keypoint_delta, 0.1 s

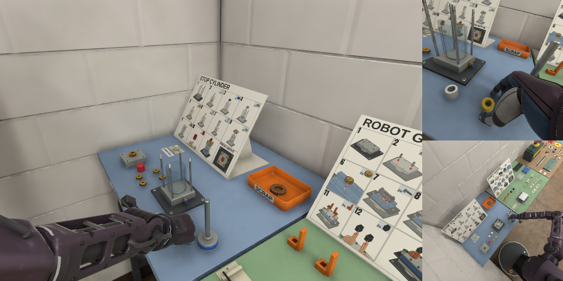R -92 466 440, -25 89 39, 84 0 54, 23, tips 14 14 104, 13 63 105, 6 37 62, -8 33 55, -18 33 50. Base. Camera 1328, 0 44 90, 100 1 0

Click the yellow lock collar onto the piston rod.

R500501500512500507489500492t500511499i501489497m500500499r500501497l501500499 B500500500
